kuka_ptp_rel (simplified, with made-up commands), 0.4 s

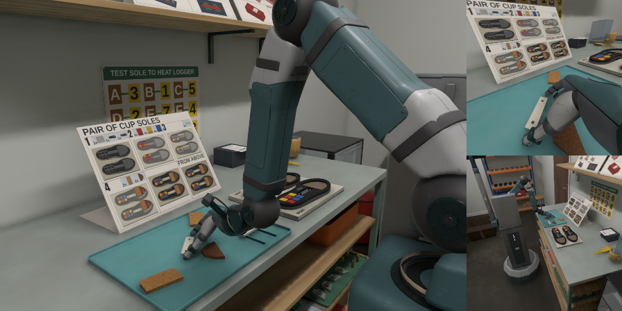R joints 100 40 132 -48 59, 5 -518 16, 42 -56 -71, -80 -60 0, 64, tips 15 -7 124, 15 100 125, 6 44 72. Torso joints 630. Base. Camera 524 20 422, -76 -60 -25, -62 78 0

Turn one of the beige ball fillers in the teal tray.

PTP_REL {A1 -1.44, A2 -5.52, A3 1.53, A4 5.56, A5 -4.72}
GRIP(55.5)
SET_thumb({thumb_x -0.1, thumb_y 6.1, thumb_z 0.0})
SET_index({index_x -0.1, index_y -6.3, index_z 0.2})
SET_middle({middle_x 0.0, middle_y -0.1, middle_z 1.1})
